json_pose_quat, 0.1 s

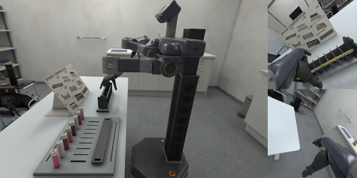R 222 -672 265, 0 0 -100, 77 -64 0, 96, tips 15 -12 123, 21 106 124, 4 106 125, -13 107 122, -28 104 102. L 449 -61 130, 9 -3 -100, -99 -6 -8, 72, tips 15 13 123, 15 -105 124, 6 -44 74, -10 -41 66, -21 -39 60. Base. Camera 288 955 550, -3 -92 -38, -100 2 4
{"right": {"position": [0.222, -0.672, 0.265], "rotation": [0.000, 0.907, 0.422, 0.001], "gripper": 0.096, "thumb": [0.015, -0.012, 0.123], "index": [0.021, 0.106, 0.124], "middle": [0.004, 0.106, 0.125], "ring": [-0.013, 0.107, 0.122], "little": [-0.028, 0.104, 0.102]}, "left": {"position": [0.449, -0.061, 0.130], "rotation": [0.019, -0.727, 0.685, -0.041], "gripper": 0.072, "thumb": [0.015, 0.013, 0.123], "index": [0.015, -0.105, 0.124], "middle": [0.006, -0.044, 0.074], "ring": [-0.010, -0.041, 0.066], "little": [-0.021, -0.039, 0.060]}, "base": [0.000, 0.000, 0.000]}

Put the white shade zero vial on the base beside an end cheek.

{"left": {"position": [0.454, -0.048, 0.138], "gripper": 0.056, "thumb": [0.015, 0.001, 0.125], "index": [0.015, -0.090, 0.126], "middle": [0.006, -0.043, 0.074]}}
